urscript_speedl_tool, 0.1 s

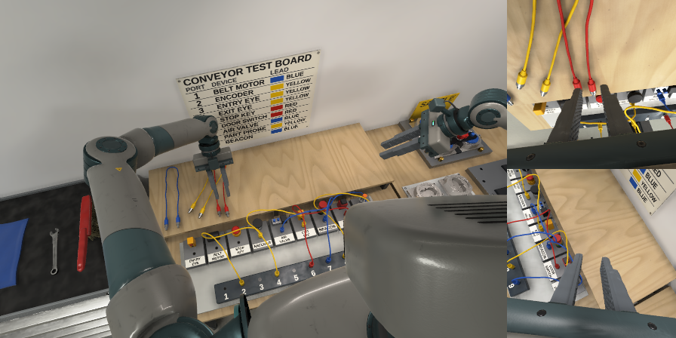R 355 675 491, -54 82 20, 34 -1 94, 30. L -169 863 460, 11 87 -48, 97 0 23, 30. Base. Camera 1861, -5 84 54, 100 6 0

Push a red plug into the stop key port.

speedl(in_tool([0.000, 0.000, 0.000, 0.00, 0.00, 0.00]), a=5) # right
rq_move(196) # right
speedl(in_tool([-0.042, 0.003, 0.075, -0.03, -0.37, -0.08]), a=5) # left
rq_move(216) # left
set_base([0.000, 0.000, 0.00])
